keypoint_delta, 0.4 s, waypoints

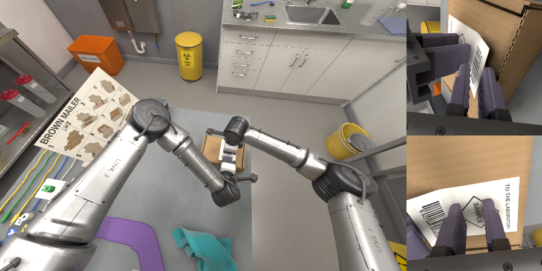R 120 608 269, 0 100 0, 22 -1 98, 23. L 104 596 202, 17 57 80, -12 82 -56, 14. Base. Camera 693, 0 87 49, 100 0 0

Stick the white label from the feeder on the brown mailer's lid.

R498494493498500494500501503 L471476468491545461503490514 B500500500
